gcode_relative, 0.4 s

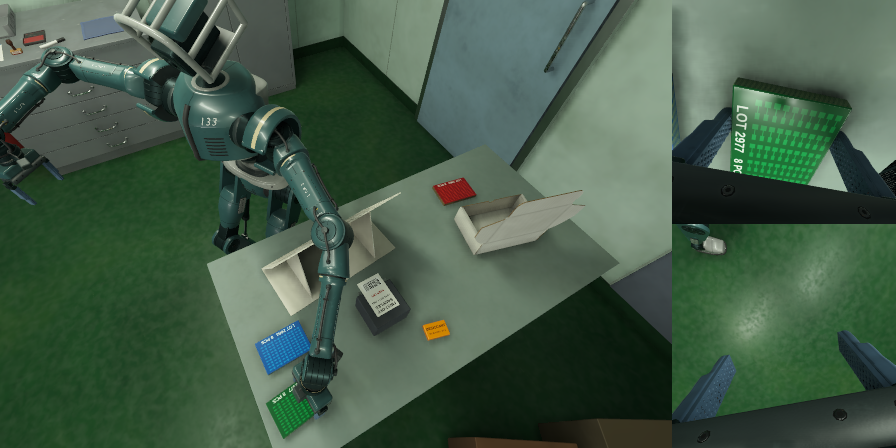R 454 -442 164, 2 13 -99, 96 27 5, 103. L 500 601 16, 21 -6 -98, 41 91 3, 95. Base. Camera 550 708 988, -48 -28 -83, -52 85 1

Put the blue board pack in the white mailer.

T1 G91 G1 X35.5 Y-65.7 Z-48.8 A3.2 B3.3 C-24.1 S109.5
T2 G91 G1 X-1.3 Y-3.5 Z69.6 A0.0 B0.1 C-0.5 S87.2
